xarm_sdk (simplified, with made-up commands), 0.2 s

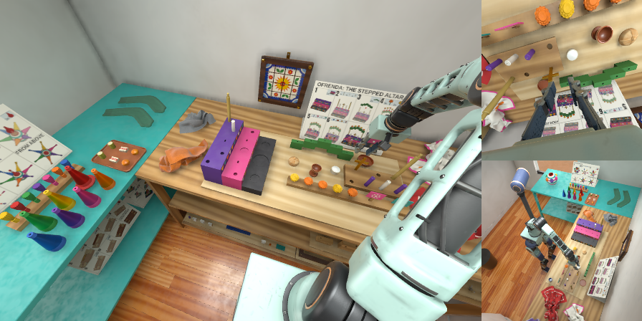R 618 -170 183, 27 0 -96, 0 100 0, 32. Base. Camera -9 157 751, 59 19 -79, 30 -95 0
arm.set_servo_cartesian([618.3, -169.6, 182.6, 179.7, 15.5, -179.9])
arm.set_gripper_position(196)
base.move(0.0, 0.0, 0.0)

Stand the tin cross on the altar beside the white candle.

arm.set_servo_cartesian([623.9, -200.4, 163.6, 180.0, 15.7, -180.0])
base.move(0.0, -0.1, 0.0)
